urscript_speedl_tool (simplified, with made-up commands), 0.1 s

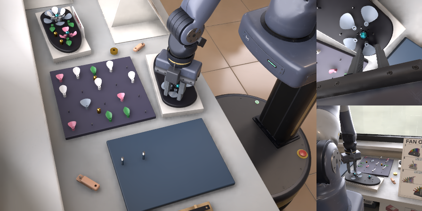R 95 759 671, -2 100 -5, 91 0 -41, 28. Base. Camera 815, 5 77 63, 100 -7 0

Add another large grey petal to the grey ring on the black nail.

speedl(in_tool([-0.004, -0.001, 0.005, 0.00, 0.00, 0.00]), a=5)
rq_move(255)
set_base([0.000, 0.000, 0.00])
